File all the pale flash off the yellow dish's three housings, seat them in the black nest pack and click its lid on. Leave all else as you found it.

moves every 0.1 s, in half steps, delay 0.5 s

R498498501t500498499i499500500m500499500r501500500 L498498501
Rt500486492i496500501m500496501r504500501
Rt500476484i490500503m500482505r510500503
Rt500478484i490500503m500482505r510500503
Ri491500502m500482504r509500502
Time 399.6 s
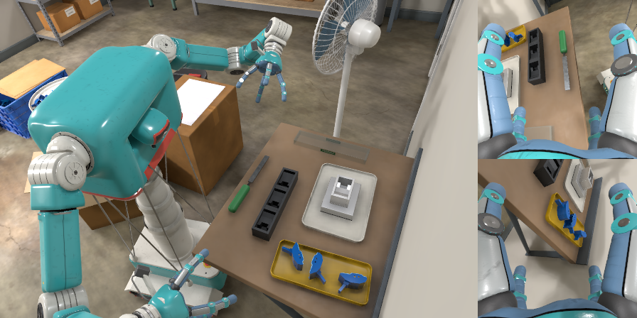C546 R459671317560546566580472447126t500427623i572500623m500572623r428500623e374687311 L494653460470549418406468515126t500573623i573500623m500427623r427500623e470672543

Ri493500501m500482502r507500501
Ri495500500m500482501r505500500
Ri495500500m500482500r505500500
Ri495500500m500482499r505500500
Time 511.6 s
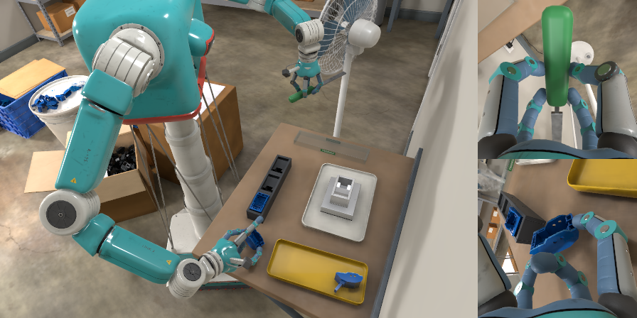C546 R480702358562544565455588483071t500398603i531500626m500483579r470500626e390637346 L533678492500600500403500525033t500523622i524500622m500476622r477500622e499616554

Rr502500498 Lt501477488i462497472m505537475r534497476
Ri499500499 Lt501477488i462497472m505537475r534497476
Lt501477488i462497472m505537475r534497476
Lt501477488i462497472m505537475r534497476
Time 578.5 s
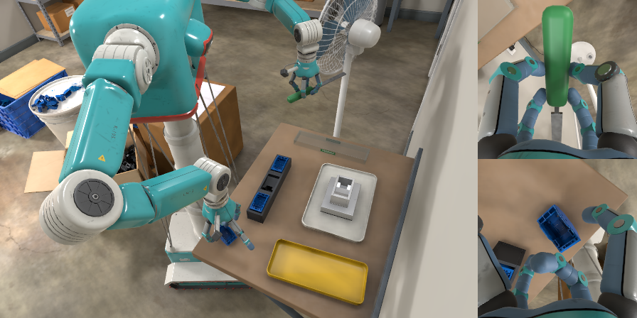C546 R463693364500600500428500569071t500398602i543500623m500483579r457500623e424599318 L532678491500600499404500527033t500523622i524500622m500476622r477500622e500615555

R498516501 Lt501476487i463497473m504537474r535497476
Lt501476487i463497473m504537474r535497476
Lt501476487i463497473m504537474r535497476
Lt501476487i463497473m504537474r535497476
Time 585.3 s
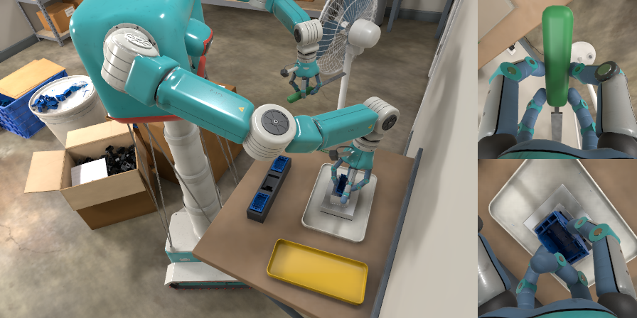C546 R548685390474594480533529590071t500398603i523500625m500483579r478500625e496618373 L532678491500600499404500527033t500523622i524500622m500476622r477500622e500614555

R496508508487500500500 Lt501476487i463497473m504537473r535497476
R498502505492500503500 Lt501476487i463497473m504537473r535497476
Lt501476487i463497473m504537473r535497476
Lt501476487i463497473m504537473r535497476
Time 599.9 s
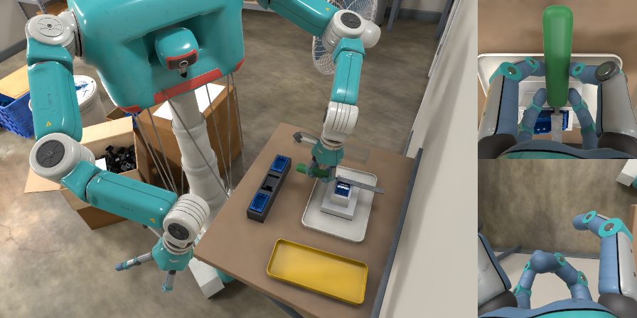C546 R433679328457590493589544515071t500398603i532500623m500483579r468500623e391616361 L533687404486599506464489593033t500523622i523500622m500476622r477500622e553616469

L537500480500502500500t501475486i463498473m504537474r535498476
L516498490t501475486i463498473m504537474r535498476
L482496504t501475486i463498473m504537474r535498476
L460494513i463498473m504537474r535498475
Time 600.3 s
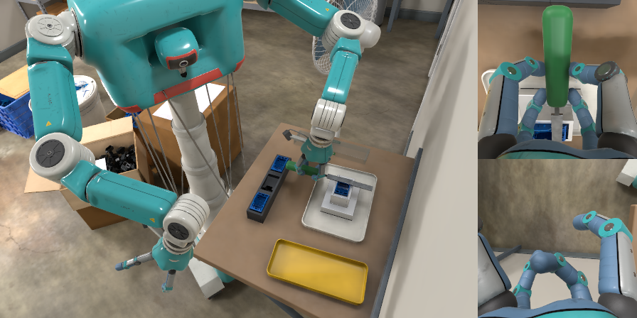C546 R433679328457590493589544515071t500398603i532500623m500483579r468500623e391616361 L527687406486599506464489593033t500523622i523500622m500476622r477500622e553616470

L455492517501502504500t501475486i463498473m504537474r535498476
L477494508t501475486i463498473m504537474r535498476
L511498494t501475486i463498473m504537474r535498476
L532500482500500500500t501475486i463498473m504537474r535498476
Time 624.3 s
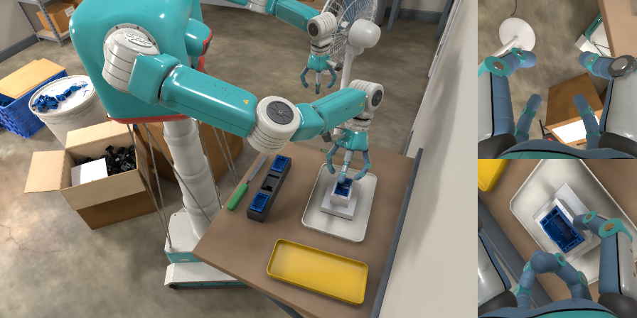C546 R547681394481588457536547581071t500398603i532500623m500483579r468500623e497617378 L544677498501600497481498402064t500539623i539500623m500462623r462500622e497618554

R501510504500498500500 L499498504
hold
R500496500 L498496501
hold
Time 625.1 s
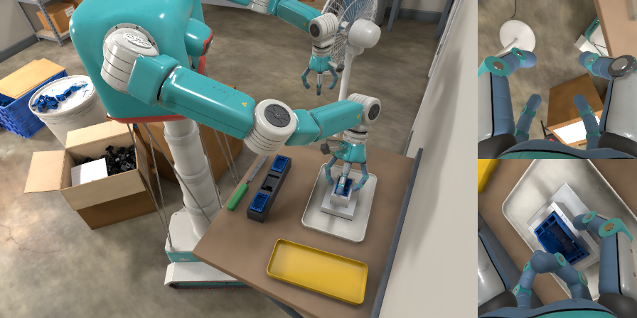C546 R547688392481588457536547581071t500398603i532500623m500483579r468500623e496620380 L545677497500600498480498402064t500539623i539500623m500462623r462500622e499618553

Ri491500500r509500501
Ri490500499r510500499
Ri492500499r509500499
Ri490500498r512500497
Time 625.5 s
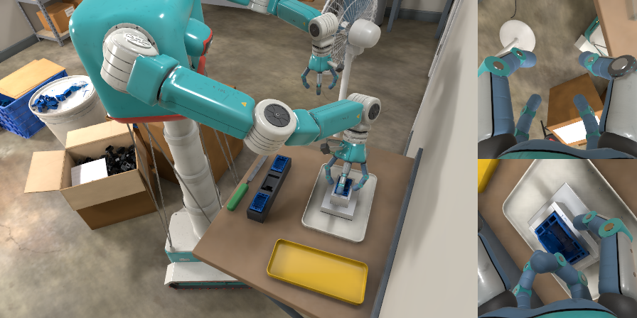C546 R547688392481588457536547581071t500398603i531500623m500483579r469500623e496620380 L545677497500600498480498402064t500539623i539500623m500462623r462500622e499618553

Ri487500497r512500497
hold
Ri488500496
Rr512500496
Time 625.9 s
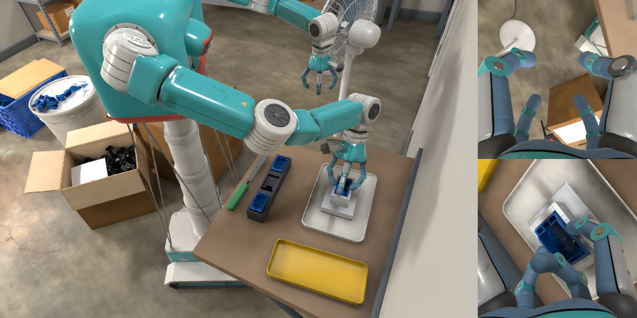C546 R547688392481588457536547581071t500398603i523500624m500483579r476500625e496620380 L545677497500600498480498402064t500539623i539500623m500462623r462500622e499618553

hold
hold
Ri510500500r490500500
Ri508500499r491500499
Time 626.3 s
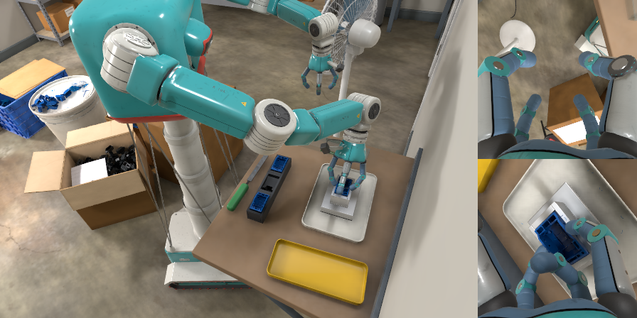C546 R547687392481588457536547581071t500398603i522500626m500483579r477500626e496620380 L545677497500600498480498402064t500539623i539500623m500462623r462500622e499618553

Ri508500499
Ri507500500r491500500
Ri504500499r497500499
Ri502500499r500500499
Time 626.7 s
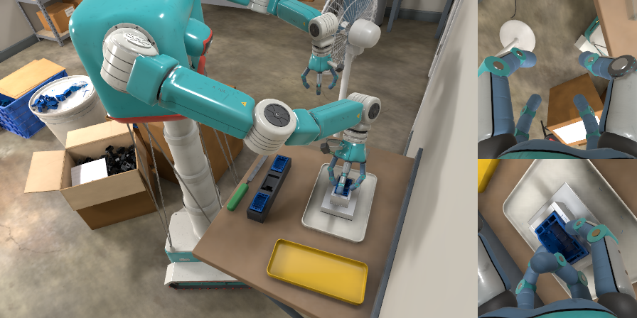C546 R547688392481588457536547581071t500398603i522500626m500483579r477500626e496620380 L545677497500600498480498402064t500539623i539500623m500462623r462500622e499618553

Ri500500499r502500499
Rr502500499
hold
hold
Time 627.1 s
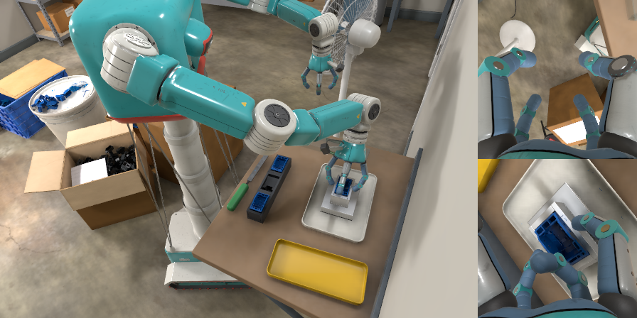C546 R547688392481588457536547581071t500398603i531500625m500483579r466500625e496620380 L545677497500600498480498402064t500539623i539500623m500462623r462500622e499618553

hold
hold
R499496503
hold
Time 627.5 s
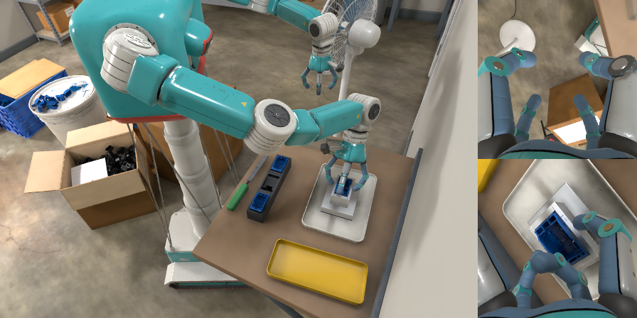C546 R547688392481588457536547581071t500398603i531500624m500483579r468500624e496620380 L545677497500600498480498402064t500539623i539500623m500462623r462500622e499618553

hold
hold
R499480503 L486500490t500498500i496500500m500503500r503500500
R499462504 L469504479500502500500t500494499i490500498m500509498r509500499
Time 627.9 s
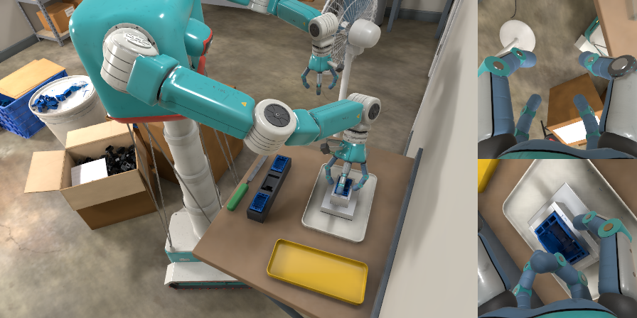C546 R547688392481588457536547581071t500398603i531500624m500483579r469500623e496620380 L545677497500600498480498402064t500539623i539500623m500462623r462500622e499618553

R501454504 L449508465500504500500t500498500i496500500m500503500r503500500
R499460503 L436510453502504499500t500501501i503500501m500498501r498500501
R499474503 L424514445502504499500
L417516441502504499500
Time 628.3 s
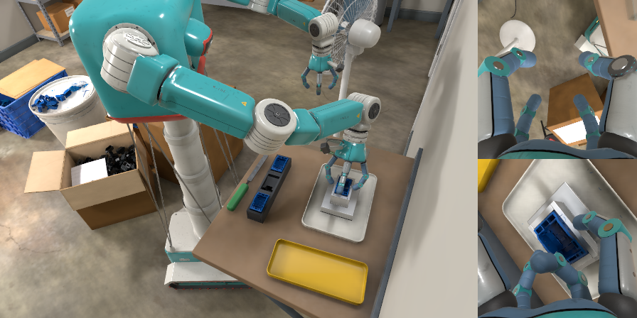C546 R547686393481588457535547581071t500398603i531500624m500483579r469500623e497620380 L544677496500600498480498402063t500539623i538500623m500462623r462500622e499618553

L414516440501506502500
L416516439501506502500
L422514443502504499500e486530462
L433512452502504499500e485528465
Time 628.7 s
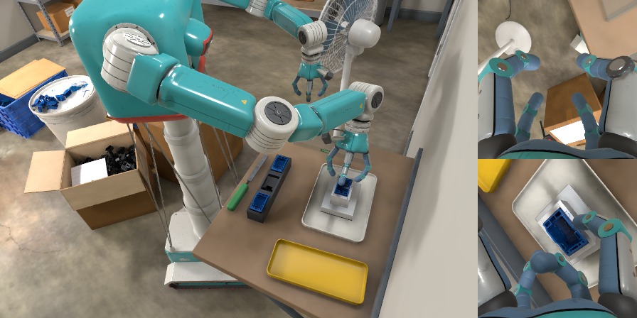C546 R547679394481588457536547581071t500398603i531500624m500483579r469500623e497617378 L534680488501600498478498402059t500537623i535500623m500465623r465500623e498621552

L449508465
L466504478
L483500487
hold
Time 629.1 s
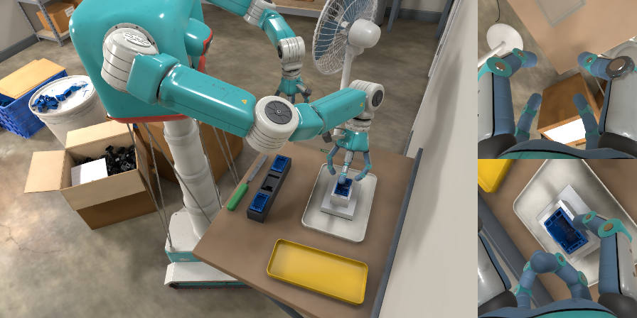C546 R547679394481588457536547581071t500398603i531500624m500483579r469500623e498617378 L516684476500600499474499403062t500538624i538500624m500463623r463500623e496626546

hold
hold
B500500498
L498498501 B500500492
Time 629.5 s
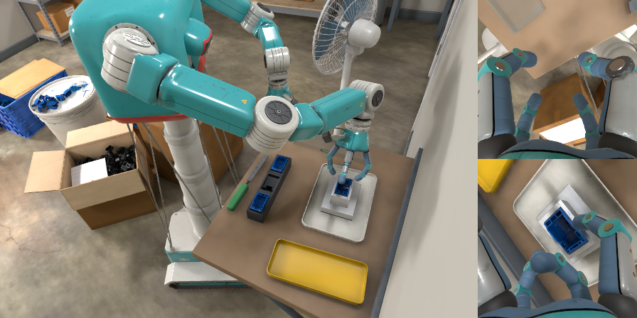C546 R547679394481588457536547581071t500398603i531500624m500483579r469500623e498617378 L507686469500600500473500404062t500538624i538500624m500463623r463500623e494631539

B499500482
B499500469
R494496496 L497496499500502500500 B499499460
B499498452
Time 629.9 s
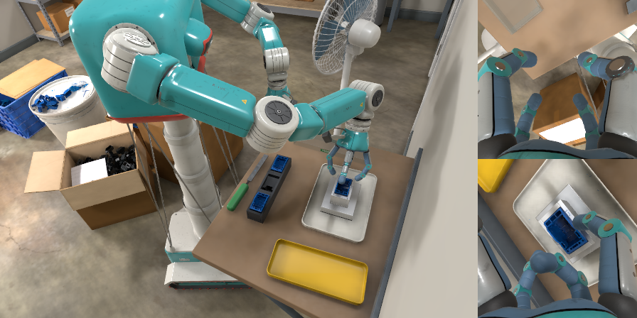C546 R547679394481588457536547581071t500398603i531500624m500483579r469500623e498617378 L507686468500600500473500404062t500538624i538500624m500463623r463500623e494631539

L499498498 B498496445
B498495438
R499498498 B498493433
B498490429
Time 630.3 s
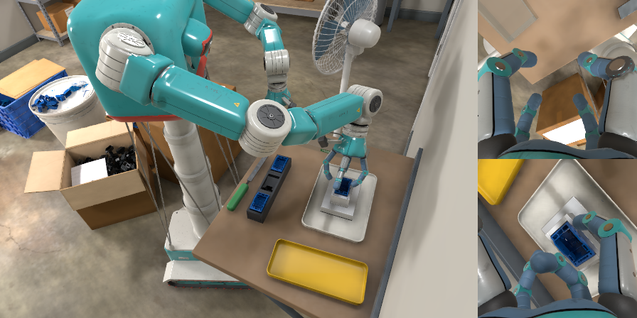C546 R541679386478588458541547578071t500398603i531500624m500483579r469500623e491617373 L506686463500600500465500406062t500538624i538500624m500463623r463500623e498631534

B498488425
L501498497 B497486421
R497498499 B496483422
B495479423
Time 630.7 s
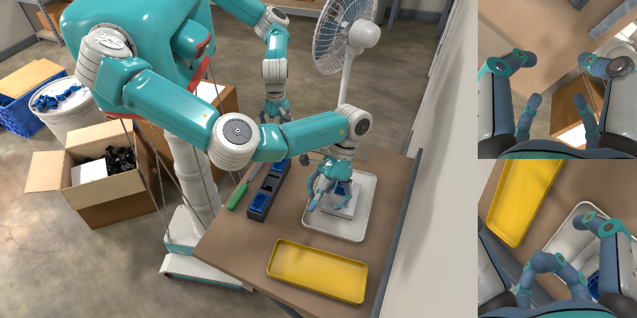C546 R525679367471588463554547570071t500398603i531500624m500483579r469500623e473617364 L504686450500600500449500414062t500538624i538500624m500463623r463500623e509631522

B495476421
B496474421
B496471421
B497468428
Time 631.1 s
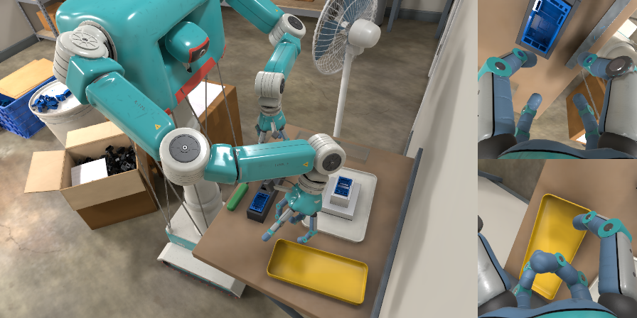C546 R500679348463588470569547555071t500398603i531500624m500483579r469500623e448617357 L499686433500600500431500428062t500538624i538500624m500463623r463500623e520631502

B498465432
B500463433
B502461438
B504459449
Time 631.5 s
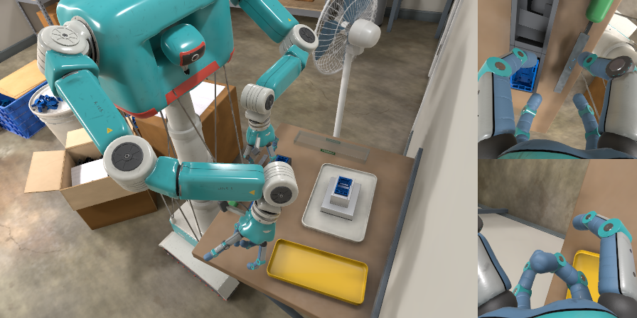C546 R474679337458588479579547540071t500398603i531500624m500483579r469500623e429617356 L491686420500600500418500443062t500538624i538500624m500463623r463500623e525631486

R501498497 B505457471
B504455487
R506496504 B503454492
L498496505 B503454491
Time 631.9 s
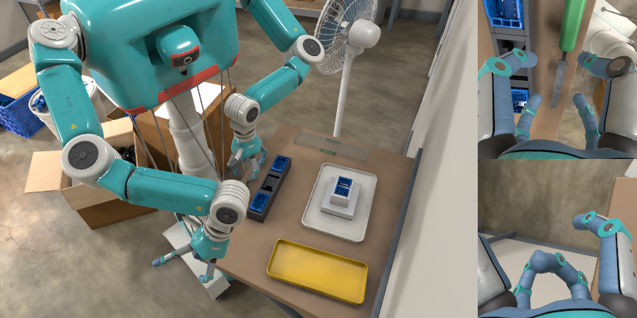C546 R444679331454588488586547522071t500398603i531500624m500483579r469500623e401617360 L479686408500600500407500463062t500538624i538500624m500463623r463500623e526631462

hold
hold
hold
hold
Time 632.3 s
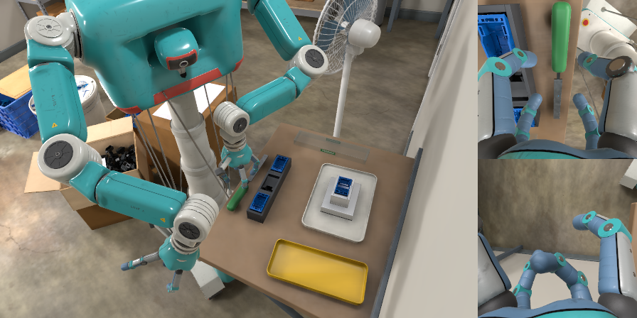C546 R436679329454588492587547516071t500398603i531500624m500483579r469500623e395617361 L476686404500600500405500469062t500538624i538500624m500463623r463500623e526631455

hold
hold
hold
hold
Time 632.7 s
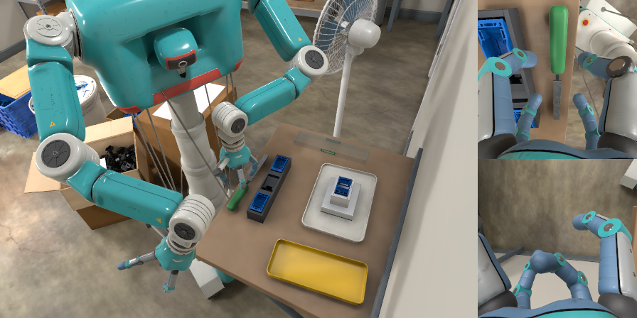C546 R434679329454588492587547515071t500398603i531500624m500483579r469500623e394617362 L475686403500600500404500471062t500538624i538500624m500463623r463500623e526631453

hold
L499514503 B500500500
L499532503500502500500
L495546504
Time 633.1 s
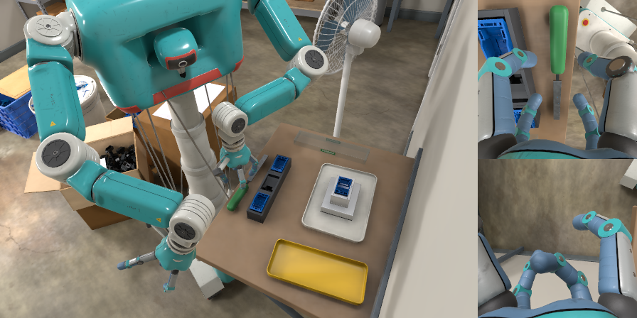C546 R434679329454588492587547515071t500398603i531500624m500483579r469500623e394617362 L475686403500600500404500471062t500538624i538500624m500463623r463500623e526631453

R504496505 L500554506
R504498501 L504552505
L501542502
R496496501 L496532501500502500500
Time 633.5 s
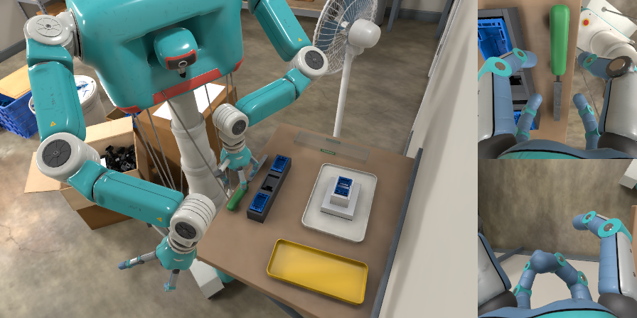C546 R432679329453588493587547513071t500398603i531500624m500483579r469500623e392617362 L474689403500600500404500472062t500538624i538500624m500463623r463500623e525632453

R494496502 L496524499
L500512500
hold
L501498502
